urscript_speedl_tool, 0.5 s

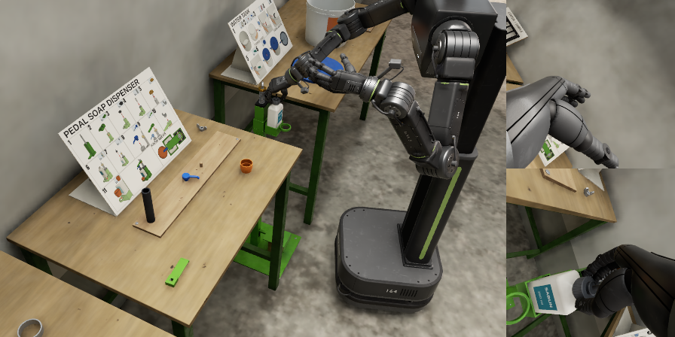R 116 1023 1541, -1 96 29, -100 0 -4, 26, tips 12 20 105, 20 58 105, 5 58 105, -8 34 48, -18 34 44. L 202 584 1067, -45 -16 88, 88 6 47, 81, tips 13 10 103, 18 -89 104, 3 -89 105, -11 -90 102, -24 -88 86. Base. Camera 1934, 2 67 74, 100 -3 0

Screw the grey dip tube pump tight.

speedl(in_tool([0.000, -0.001, 0.000, -0.02, 0.00, -0.07]), a=5) # right
rq_move(167) # right
set_thumb([-0.005, -0.049, 0.014]) # right
set_index([0.004, 0.030, 0.008]) # right
set_middle([0.001, 0.023, 0.007]) # right
set_ring([0.000, 0.000, 0.000]) # right
set_little([0.000, 0.000, 0.000]) # right
speedl(in_tool([0.000, 0.000, 0.000, 0.00, 0.00, 0.00]), a=5) # left
rq_move(0) # left
set_thumb([0.000, 0.000, 0.000]) # left
set_index([0.000, 0.000, 0.000]) # left
set_middle([0.000, 0.000, 0.000]) # left
set_ring([0.000, 0.000, 0.000]) # left
set_little([0.000, 0.000, 0.000]) # left
set_base([0.000, 0.000, 0.000])
